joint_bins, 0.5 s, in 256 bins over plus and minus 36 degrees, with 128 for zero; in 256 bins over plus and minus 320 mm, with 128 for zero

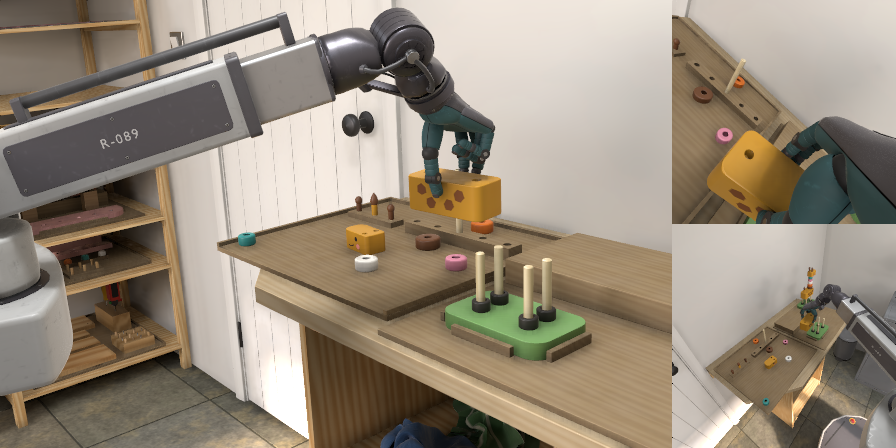R joints 15 103 74 21 -72 -35, 671 -93 190, 0 0 -100, 95 31 0, 52, tips 16 13 123, 24 80 123, 7 80 123, -8 29 65, -16 31 56. Torso joints 623. Base. Camera 102 -1016 447, 37 89 -27, 91 -40 -6

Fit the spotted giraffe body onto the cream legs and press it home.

161 121 141 140 127 105 101 128 128 128 128 128 128 128 128 128 128 128 128 128 128 128 128 128 128 128
